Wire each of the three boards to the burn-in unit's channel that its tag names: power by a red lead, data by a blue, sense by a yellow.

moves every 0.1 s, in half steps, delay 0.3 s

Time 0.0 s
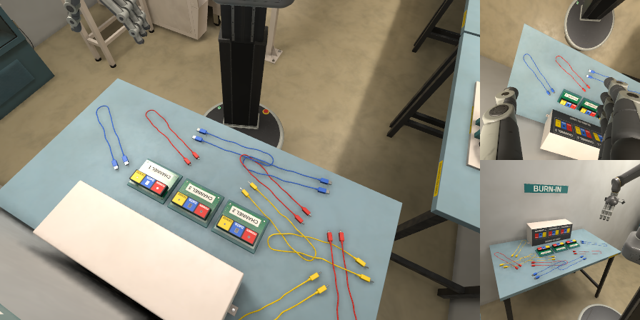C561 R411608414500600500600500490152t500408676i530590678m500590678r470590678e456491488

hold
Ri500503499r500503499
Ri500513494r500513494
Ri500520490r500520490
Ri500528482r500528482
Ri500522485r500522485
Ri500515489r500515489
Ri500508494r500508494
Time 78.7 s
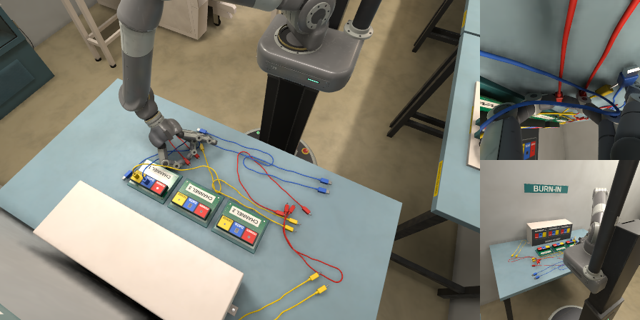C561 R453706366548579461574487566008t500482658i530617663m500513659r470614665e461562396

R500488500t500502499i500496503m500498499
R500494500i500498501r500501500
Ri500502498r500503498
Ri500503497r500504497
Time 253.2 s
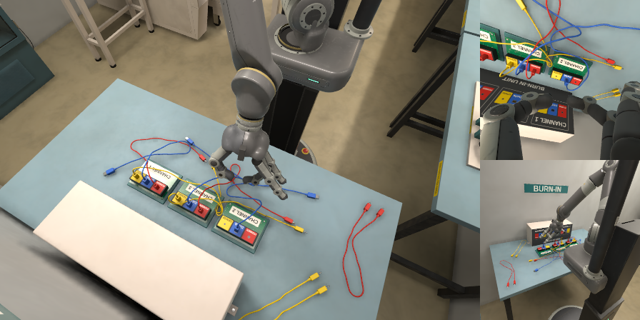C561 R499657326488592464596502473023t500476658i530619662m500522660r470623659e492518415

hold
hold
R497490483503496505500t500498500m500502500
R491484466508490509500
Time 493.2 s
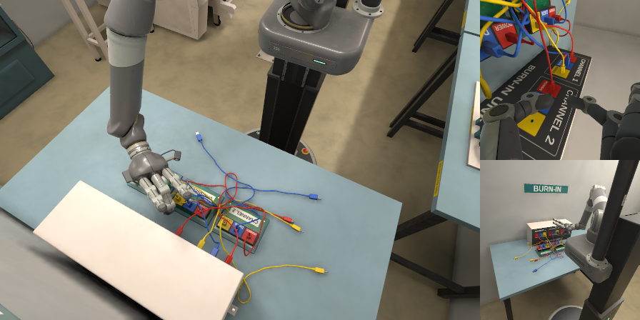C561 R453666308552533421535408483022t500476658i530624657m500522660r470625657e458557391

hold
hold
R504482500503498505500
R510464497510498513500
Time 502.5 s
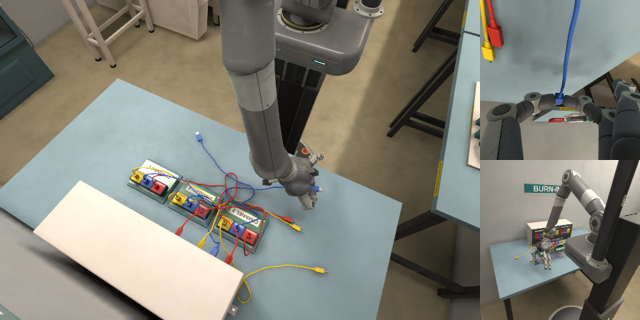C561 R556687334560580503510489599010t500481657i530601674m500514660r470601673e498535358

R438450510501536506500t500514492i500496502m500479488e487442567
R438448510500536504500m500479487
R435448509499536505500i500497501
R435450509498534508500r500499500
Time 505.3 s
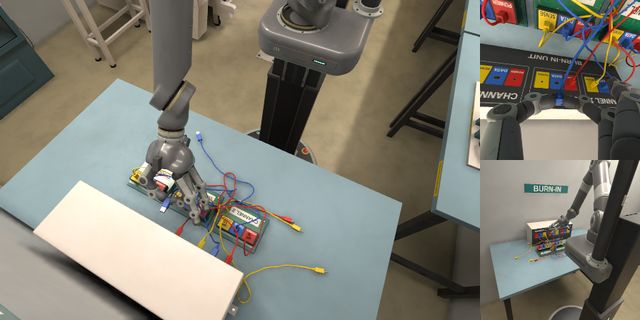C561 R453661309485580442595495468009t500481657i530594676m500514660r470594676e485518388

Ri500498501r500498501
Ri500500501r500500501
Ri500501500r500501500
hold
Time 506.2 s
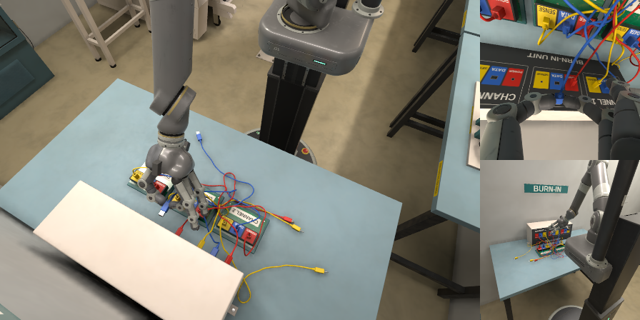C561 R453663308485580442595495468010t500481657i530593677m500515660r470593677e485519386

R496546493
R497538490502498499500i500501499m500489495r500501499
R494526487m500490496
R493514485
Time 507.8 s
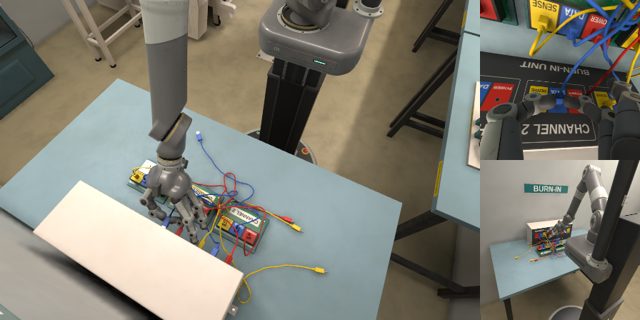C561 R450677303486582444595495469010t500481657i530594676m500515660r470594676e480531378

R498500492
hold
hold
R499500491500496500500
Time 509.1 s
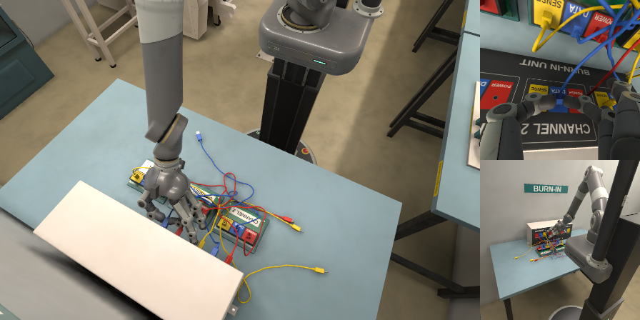C561 R450677302488582444596495473009t500482657i530594676m500514660r470594676e477532381

Rt500498500m500502500
Rt500496499m500503499
Rt500496499m500503499
Rt500492500i500514493m500509499r500514493
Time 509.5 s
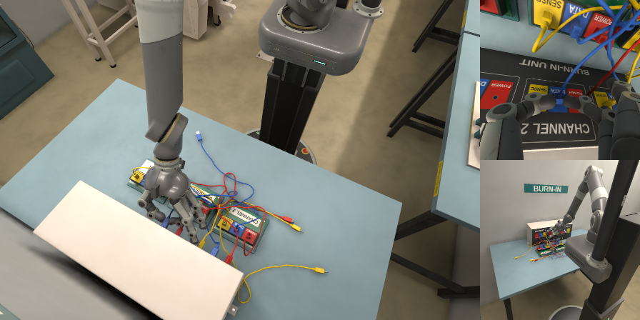C561 R450677302489582444596495473012t500481657i530594676m500516661r470594676e477532381

Rt500495501i500520489r500520489
Rm500505500r500517490
R500500500t500499501i500515489r500518488
Ri500512491
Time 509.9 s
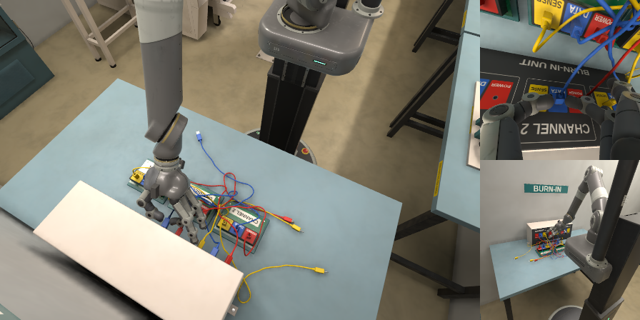C561 R450677302489582444596495473023t500475656i530600673m500522660r470601673e477532381

Rr500510493
Ri500506496
Ri500503497r500502498
hold
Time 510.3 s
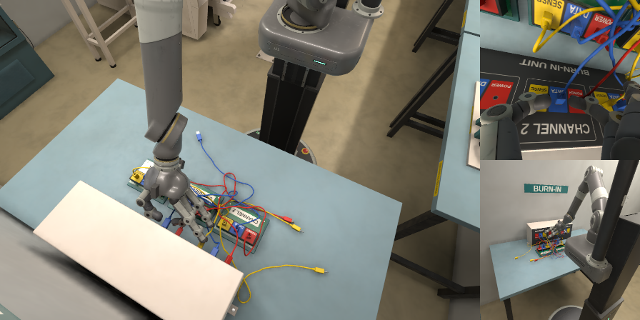C561 R450677302489582444596495473028t500473657i530620661m500525660r470622660e477532381

Ri500501499
hold
hold
R503500510492506495500t500501500m500498500
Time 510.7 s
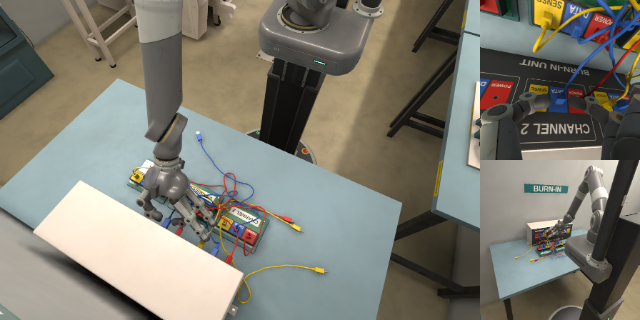C561 R450677302489582444596495473028t500473658i530624657m500525660r470624658e477532381

R508502516484510489500t500505498i500495504m500492497r500496503
R510506520477512486500t500502499i500499501m500497499r500500499
R509508515476514484500t500506498i500495504m500491496r500496503
R510510508480510486500t500500501i500502499m500499501r500503498
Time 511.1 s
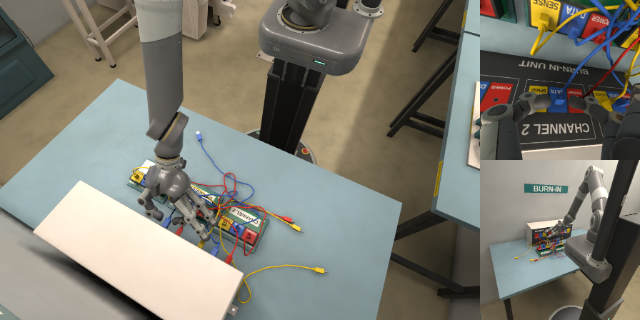C561 R451677304490579440595490470025t500474657i530624657m500523659r470623658e475533383

R509510504485506490500t500503499i500496503m500494498r500498502
R505506501491504494500t500498502i500503497m500505503r500503498
hold
Rt500498501
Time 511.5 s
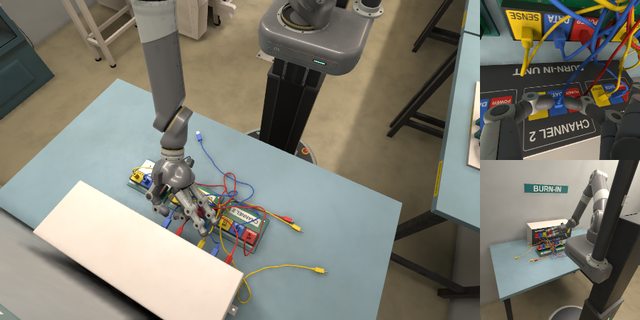C561 R453679306492571430590476465017t500477657i530622659m500517658r470623658e468538389

Rt500505500m500497501
Rt500506500
Rt500506500m500495500
Rt500504500m500495500
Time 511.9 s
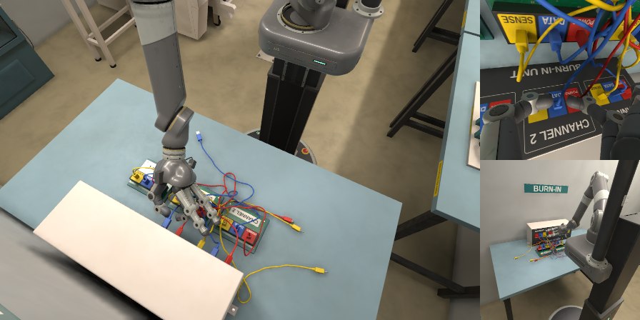C561 R453679306492570429590474465019t500478658i530624657m500520660r470625657e467539390

Rt500503500m500495500
Rt500503500m500495500
Rt500503500m500495500
Rt500504500m500495500
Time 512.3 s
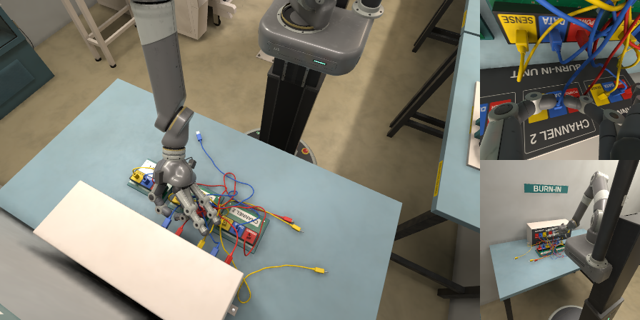C561 R453679306492570429590474465009t500482658i530624657m500514660r470625657e467539390

Rt500504500m500495500
Rt500505500m500495500
Rt500500499m500494499
Rt500504497i500499501m500494496r500499501
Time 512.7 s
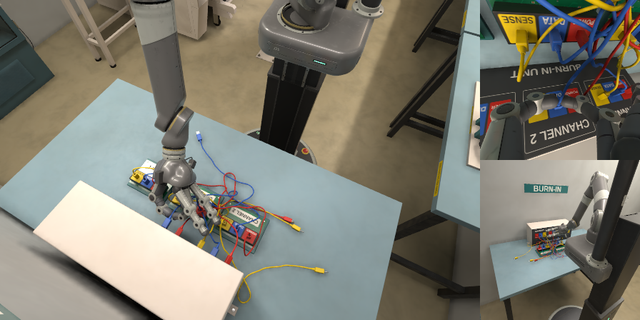C561 R453679306492570429590474465001t500486659i530624657m500510661r470625657e467539390

Rt500509494i500496504m500486491r500496504
R500500500t500511494i500493506m500484490r500491508
R500500500t500511494i500492506r500491508
R497500495i500492506r500492506
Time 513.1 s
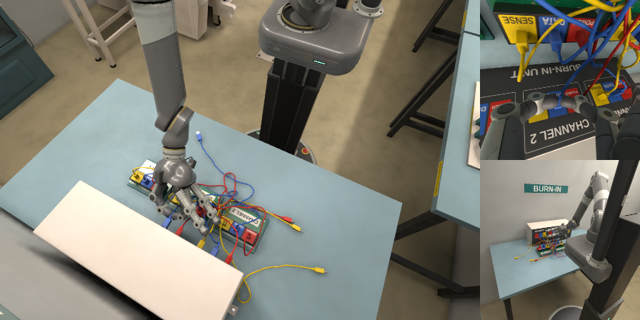C561 R453679306492570429590474465000t500486658i530624657m500508660r470624658e467539390

R495500489i500492506r500491506
R493498485t500511494i500492505m500483489r500494504
R493498481t500512493i500492505m500480487r500498501
R492500479t500514492i500492505m500478485e496508500
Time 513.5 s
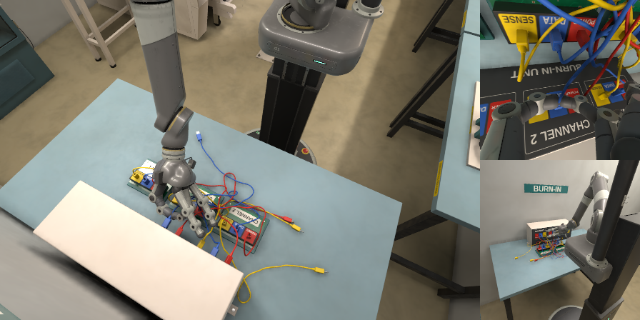C561 R452679305492570429590474464000t500487657i530614665m500508660r470610669e467539390

R491500477t500515491i500492505m500475483
R490498476t500517490i500492504m500473481
R490498476t500518489i500492504m500471479r500505497
Ri500493504m500471480
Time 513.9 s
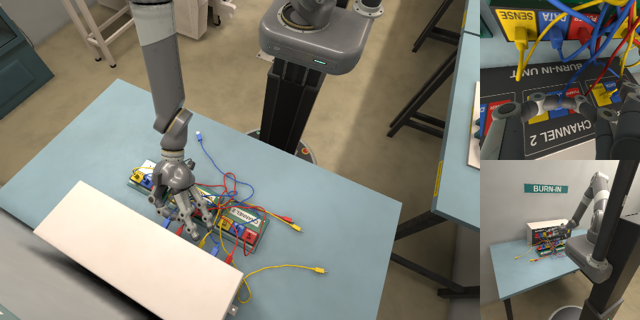C561 R452680304492570429590474464000t500488656i530605671m500507658r470603673e466540390

Rt500517490i500495503
hold
hold
R495498491
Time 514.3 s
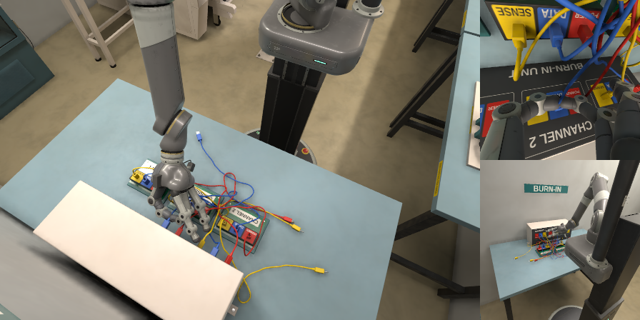C561 R452680304492570429590474464000t500489655i530596676m500507658r470607671e466541389

R501500502m500472481
R501500502t500511494i500507496m500481487r500505497
Rt500498500i500518490m500498497r500510493
Rt500490503i500522486m500511502
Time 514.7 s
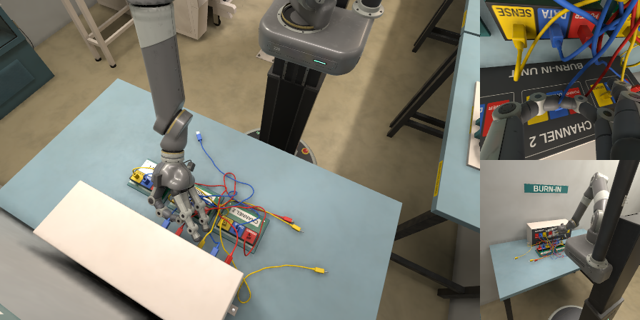C561 R452680304492570429590474464000t500489655i530595676m500507658r470608671e466540390

Rt500488503i500520487m500514502r500515488
Rt500488503i500514489m500514502
Rt500494501i500509493m500507501
Rt500498500m500501500
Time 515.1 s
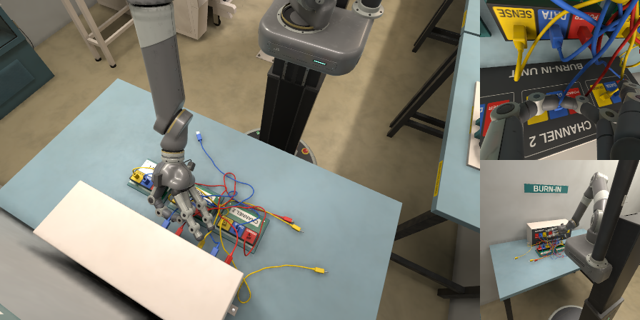C561 R452680304492570429590474465008t500483657i530616664m500514659r470616664e466540390

R501498502t500498500m500502500r500501499
R503482510t500497500
R506466517505500501500m500503500
R501456521524502504500
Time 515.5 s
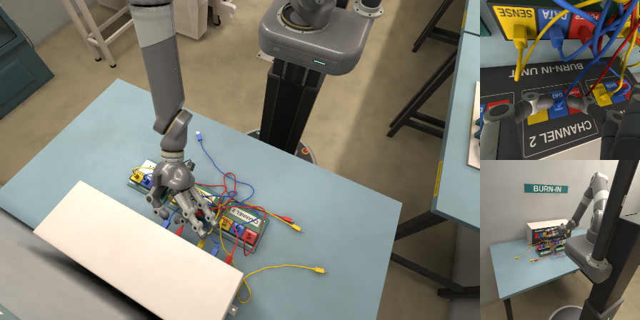C561 R452680304492570429590474465021t500477658i530625657m500521660r470625657e466540390

R495456519543504505500
R489458516547504504500
R481462519545506505500
R476458522540506504500
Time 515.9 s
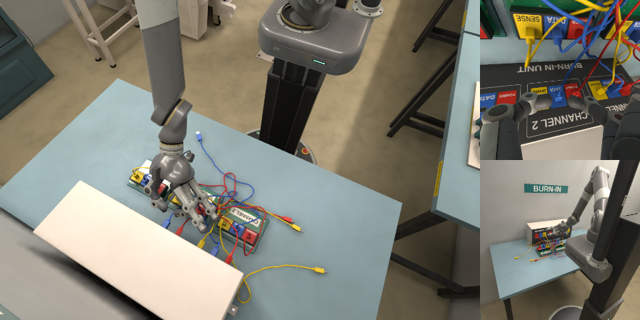C561 R452671308490580441590482460026t500474658i530625657m500524660r470625657e475527389

R474450523532504502500
R471448522522502501500
R474454518
R482468513
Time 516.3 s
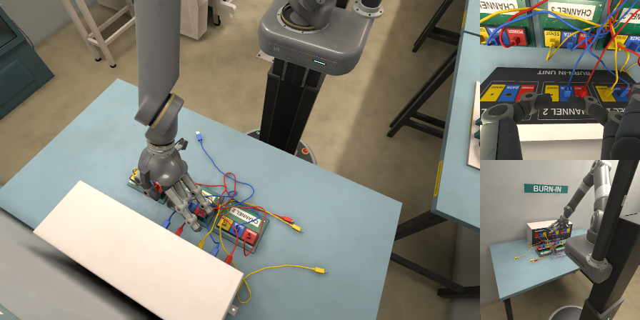C561 R446661314485594468589498454026t500474658i530625657m500524660r470625657e479520394

R491484505
hold
hold
hold
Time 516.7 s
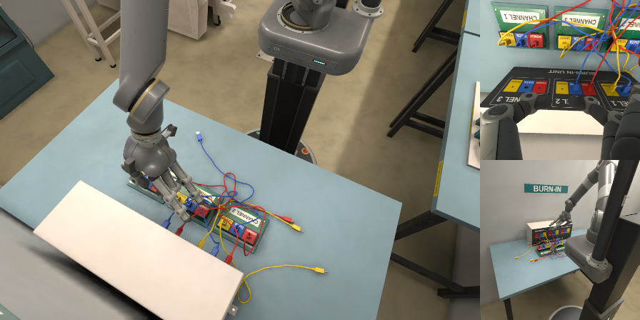C561 R443655317485594471589499454026t500474658i530625657m500524660r470625657e478518400

R498472501t500502499m500498499
R500442500t500504499i500497503m500495498r500497503
R508414498501498502500t500502500i500499500m500498499r500499500
R516400495501496506500t500503500i500498502m500496499r500498502
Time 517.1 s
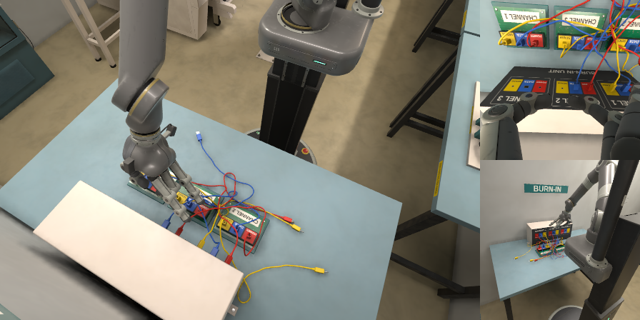C561 R443653316485594471589499453026t500474658i530625657m500524660r470625657e479517401

R532416490498484520500t500499501i500502498m500501501r500502498
R549444484495470534500
R562472479492462533500
R572490475489460525500i500502498r500502498
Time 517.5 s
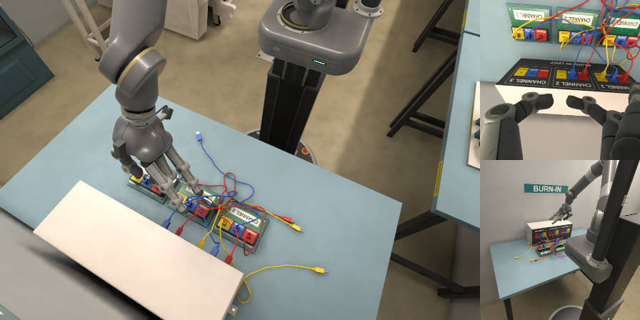C561 R447634316480593469591506459020t500477657i530624658m500520659r470624658e489506407

R582508474489462513500
R592518470490464503500
R597526467495468499500
R600530465496470498500
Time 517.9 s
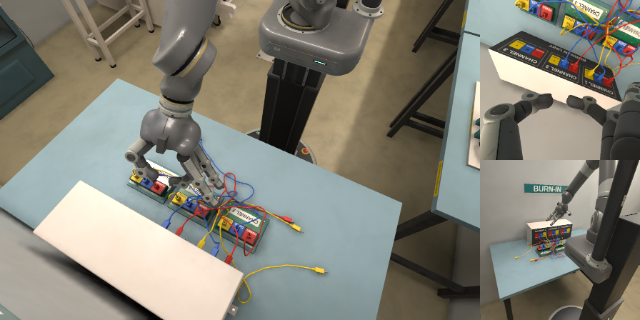C561 R462630310474586455596522485022t500476658i530622659m500521660r470622659e506498401

R600532465497470495500
R604530463498468492500
R598530464498468492500
R598530464498468492500
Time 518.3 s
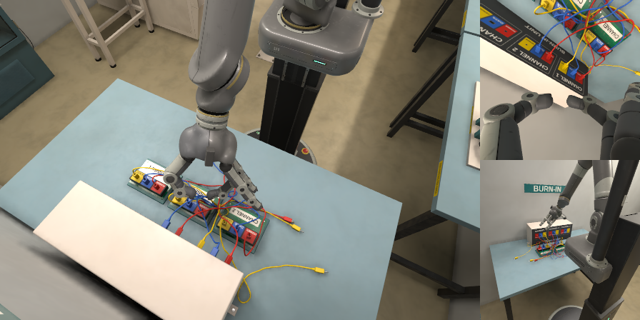C561 R488637301489584447597519511022t500476658i530622659m500521660r470622659e515498392

R599530463499468494500
R599528463499468494500
R598528464499468494500
R596528465499468494500
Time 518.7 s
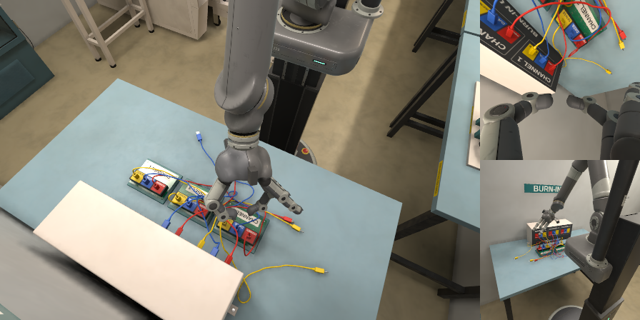C561 R510644293506584446593515534022t500476658i530622659m500521660r470622659e513502384

R598528464499468494500
R593528465499468494500
R577524469501468495500
R562522474502468496500
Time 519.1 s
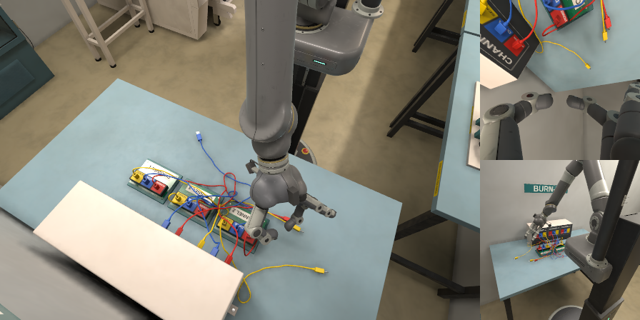C561 R529649286521583448584512553022t500476658i530622659m500521660r470622659e509510376

R555522478503468498500
R555530478505462501500
R554538477509456504500
R549548477513450511500
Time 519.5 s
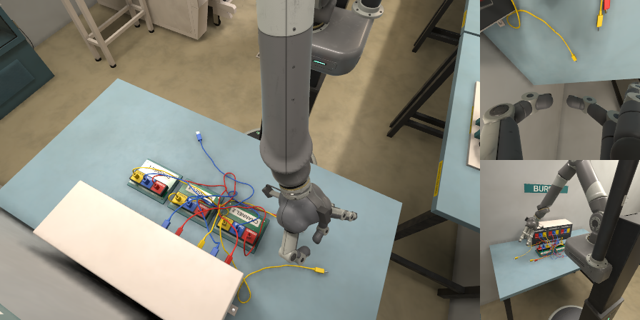C561 R545655280535583457568509573022t500476658i530622659m500522660r470622659e515516365

R540556481517448516500
R531572486517456516500
R523588491512468516500
R513590494506482510500
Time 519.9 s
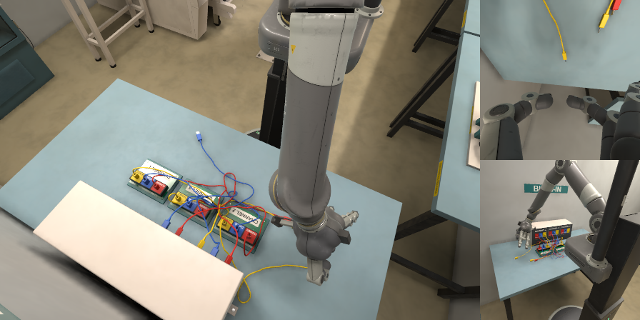C561 R556667275541590484532503595022t500476658i530622659m500522660r470623659e530527351

R505582497
R500564500
R498542501
R500520500
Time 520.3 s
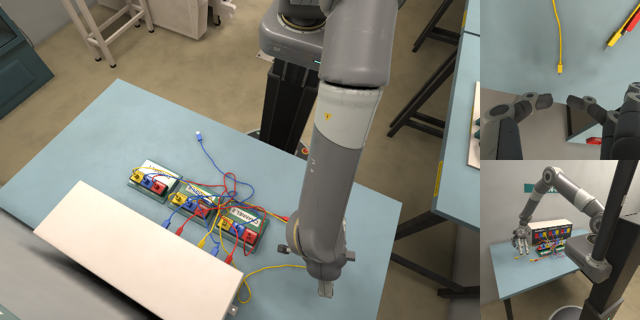C561 R559685274537593493520499598022t500476658i530622659m500522660r470622659e537543341

hold
R500500500
hold
hold
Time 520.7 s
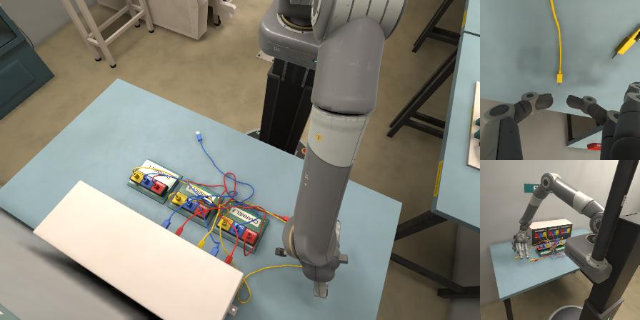C561 R559691274537593492521500598022t500476658i530622659m500522660r470623659e537548339

R500514500501500490500
R502530499502500480500
R498542497504502467500
R498546497505502462500
R497546499503502470500
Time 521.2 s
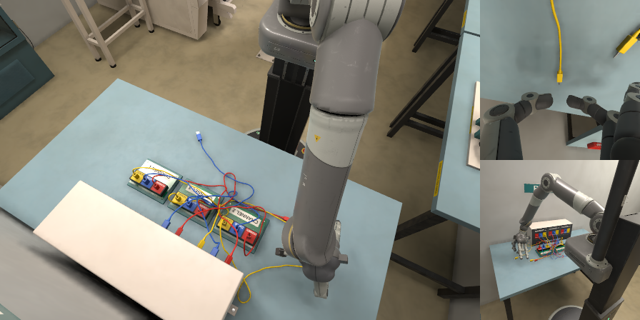C561 R559693275541591493521499598022t500476658i530622659m500522660r470623659e532552338

R500544500500500481500
R503536501
R501526502t500505500i500502498m500496500r500502498
R500512500m500495500
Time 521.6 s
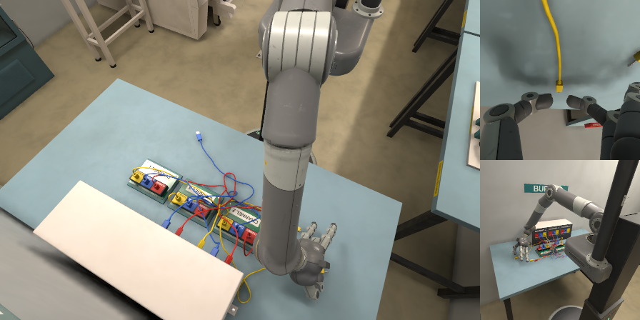C561 R559703274560580495520491597022t500476658i530622659m500522660r470623659e519570336

Rt500505500
Rt500504500m500495500
Rm500495500
Rt500503500m500495500
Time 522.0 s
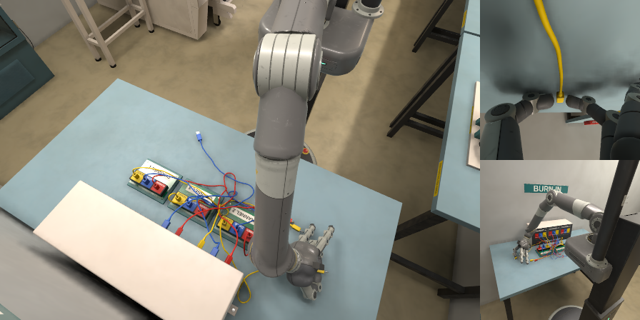C561 R560707274562578495520490597014t500480658i530624658m500518660r470622660e519573336

Rt500499500m500499499
Rt500500499i500499501m500497498r500501499
Rt500501499i500494505m500496497r500496503
Rt500502499i500492507m500495498r500494505
R498504501i500490508r500494505
R500498500i500490508r500496503
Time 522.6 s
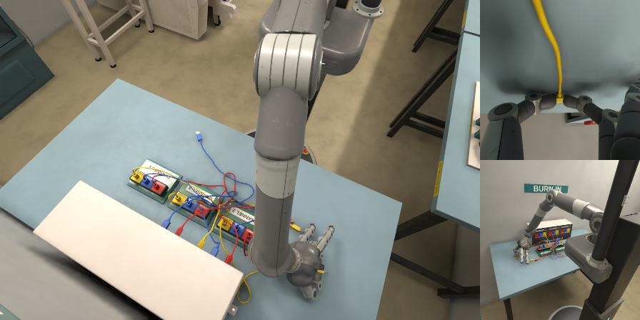C561 R560707274562578495520490597010t500482657i530623658m500515660r470621661e519573336

R500492500t500503499i500490508
R499486498i500492506
R500484500i500493505r500499501
R500484500
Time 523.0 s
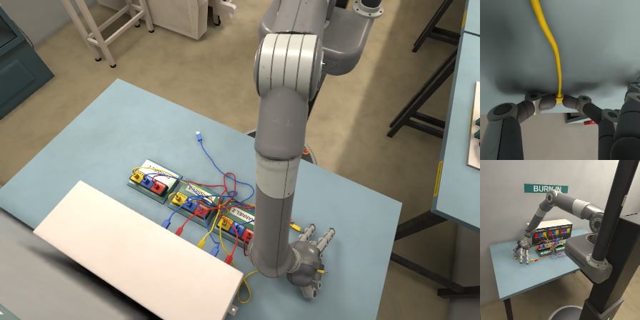C561 R560706274562578496520489597009t500482657i530620662m500514660r470613667e519572336

R500488500t500502500i500496503m500497499r500500499
R500492500t500501500i500497502r500502498
Ri500499500r500504497
Ri500503498r500507495
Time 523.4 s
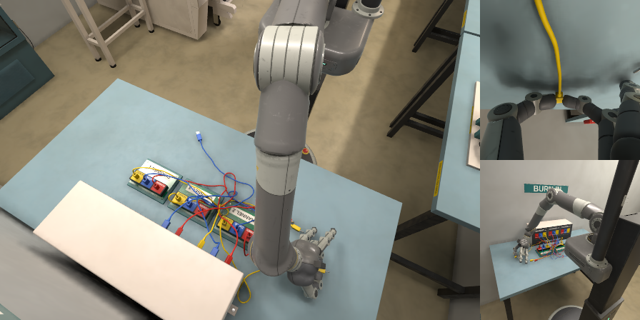C561 R560703274562578495520491598009t500482657i530611668m500514660r470611668e518569336

Ri500502499
R500498500t500502499i500500499m500496498
R500486500t500504498i500500499m500493496r500502498
R500468500t500505497i500498501m500491495r500498501
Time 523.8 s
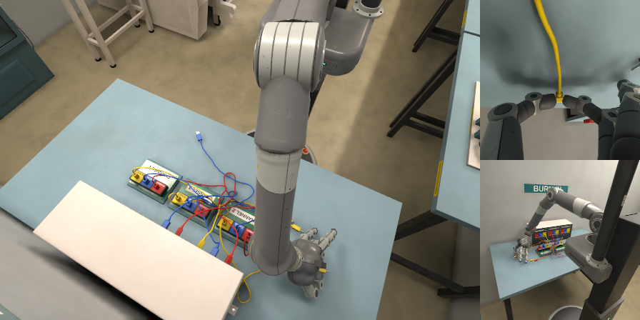C561 R560702274562578495520491598009t500482658i530612667m500514660r470613667e518569336

R498444501i500492505r500497502
R495428503502502499500t500505498i500492505r500498501
R484418505505508497500t500506498i500492505m500491496e486434523
R476416510510516494500i500493503r500502499
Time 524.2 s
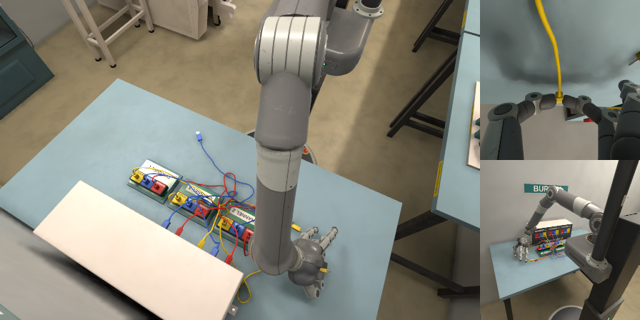C561 R560697274562578495520491598008t500482657i530611668m500513660r470609669e519562338

R464424515516524488500t500507497i500494503m500489494
R458438516522532482500t500508496i500495502m500487493r500504497
R452450517523536479500t500509495i500496502m500485491
R449454519523536479500t500510494m500483490
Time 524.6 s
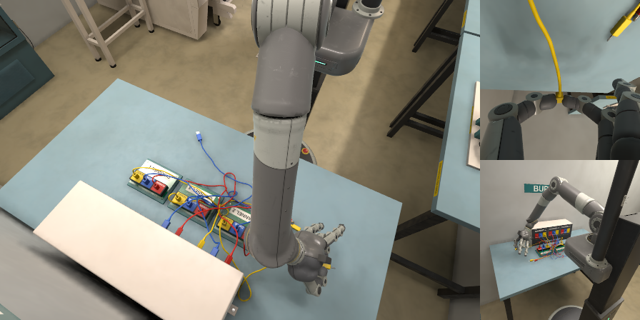C561 R555677276565576492532483593007t500483657i530599674m500514660r470606672e515548343

R445456524521536478500t500511494m500482489
R442458524520536479500r500505497
R437458524516534481500
R437460527515532482500
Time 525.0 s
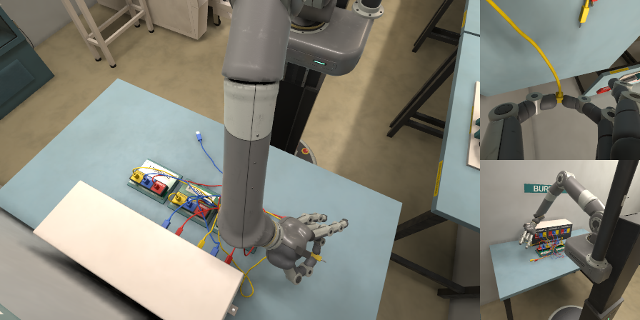C561 R545668280571569486550464579007t500483657i530596676m500513660r470603674e504542350

R435462528514532480500e449480547
R432464527512532481500e448482550
R431466528512532481500
R430472531512534481500
